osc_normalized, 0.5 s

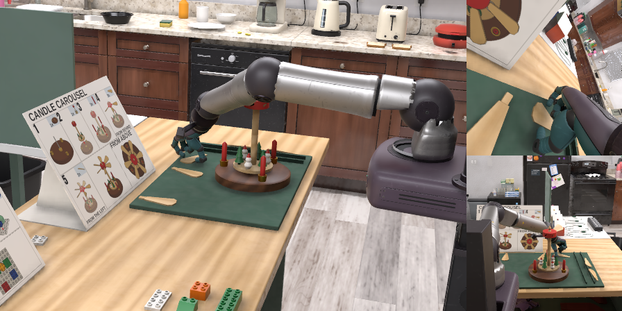R 723 -272 11, -11 -29 -95, 94 -34 0, 29, tips 16 17 107, 16 77 107, 7 44 74, -10 40 66, -22 39 59. Base. Camera -16 1450 689, 31 -89 -33, -94 -35 4

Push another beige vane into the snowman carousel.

[0.000, -0.001, -0.002, 0.000, 0.000, 0.000, 0.60, 0.006, 0.037, -0.006, 0.002, -0.054, 0.001, 0.000, 0.000, 0.000, 0.000, 0.000, 0.000, 0.000, 0.000, 0.000, 0.000, 0.000, 0.000]
